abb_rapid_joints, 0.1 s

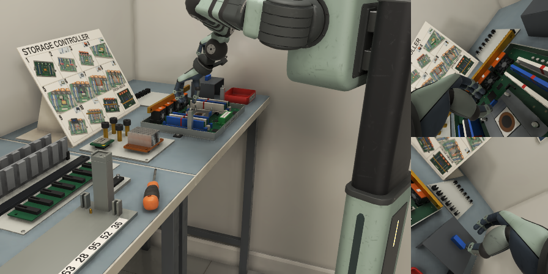R joints 118 15 4 68 -10 -17 -29, 673 -249 137, 1 -1 -100, 94 35 1, 28, tips 13 19 104, 20 60 106, 5 59 105, -8 34 55. L joints 96 -9 63 70 72 21 11, 555 -17 58, -1 0 -100, -94 -34 1, 24, tips 13 -21 104, 18 -58 105, 4 -58 105, -10 -58 103. Torso joints 795. Base. Camera -434 1052 481, 61 -71 -36, -75 -66 2
T_ROB_R: MoveAbsJ [118.2,14.8,4.1,68.3,-9.7,-17.0,-29.4], vmax, fine, tool0;
T_ROB_R: g_MoveTo 28.4;
T_ROB_R: Set_thumb [13.0,18.7,104.5];
T_ROB_R: Set_index [20.0,59.9,105.9];
T_ROB_R: Set_middle [5.0,59.5,104.9];
T_ROB_R: Set_ring [-8.3,33.8,55.5];
T_ROB_L: MoveAbsJ [96.2,-8.8,63.0,70.4,72.4,21.3,11.5], vmax, fine, tool0;
T_ROB_L: g_MoveTo 24.2;
T_ROB_L: Set_thumb [12.6,-20.8,104.5];
T_ROB_L: Set_index [17.8,-57.6,105.3];
T_ROB_L: Set_middle [3.7,-57.6,105.4];
T_ROB_L: Set_ring [-10.5,-58.4,102.6];
Set_torso [794.8];
Set_base [0.0,0.0,0.0];

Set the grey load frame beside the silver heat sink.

T_ROB_R: g_MoveTo 28.8;
T_ROB_R: Set_thumb [12.8,18.9,104.5];
T_ROB_R: Set_index [20.0,60.0,105.9];
T_ROB_R: Set_middle [5.0,59.5,104.8];
T_ROB_R: Set_ring [-8.3,33.8,55.6];
T_ROB_L: MoveAbsJ [96.0,-8.7,62.8,70.5,72.2,21.4,11.4], vmax, fine, tool0;
T_ROB_L: g_MoveTo 24.1;
T_ROB_L: Set_thumb [12.7,-20.5,104.5];
T_ROB_L: Set_index [17.8,-57.9,105.7];
T_ROB_L: Set_middle [3.7,-57.9,104.7];
Set_base [0.0,0.1,0.0];
